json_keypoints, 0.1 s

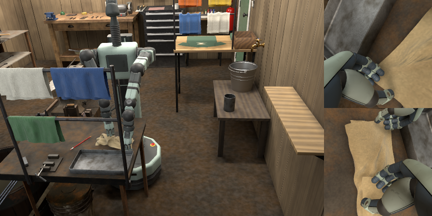R 501 -19 777, -39 -15 -91, 85 31 -42, 30, tips 13 18 104, 18 61 105, 3 61 105, -11 61 102. L 607 104 739, -39 12 -91, -88 25 40, 27, tips 12 -20 104, 17 -59 105, 3 -59 105, -11 -59 103. Base. Camera 1969 364 1724, -88 -3 -47, -1 100 -4
{"right": {"points": [547.9, -0.8, 886.0, 479.7, -26.6, 787.4, 522.5, -10.9, 766.5], "thumb": [12.8, 17.9, 104.3], "index": [18.0, 60.6, 105.4], "middle": [3.4, 60.6, 105.3], "ring": [-10.7, 60.8, 102.3]}, "left": {"points": [653.7, 90.2, 848.8, 586.8, 110.2, 748.5, 628.0, 98.6, 729.6], "thumb": [12.2, -19.6, 104.5], "index": [17.4, -59.0, 104.6], "middle": [3.1, -58.7, 105.3], "ring": [-10.7, -59.1, 102.5]}, "base": [0.0, 0.0, 0.000]}

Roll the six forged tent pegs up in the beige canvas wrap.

{"right": {"points": [548.0, -0.2, 877.3, 479.8, -26.0, 778.7, 522.8, -10.3, 757.7], "thumb": [12.9, 17.5, 104.4], "index": [18.0, 60.5, 105.4], "middle": [3.4, 60.5, 105.3], "ring": [-10.8, 60.7, 102.3]}, "left": {"points": [653.4, 90.1, 844.6, 584.4, 110.8, 745.4, 628.5, 98.4, 724.8], "thumb": [12.3, -19.6, 104.5], "index": [17.4, -67.2, 105.5], "middle": [2.9, -58.8, 105.4], "ring": [-10.7, -59.2, 102.5]}}
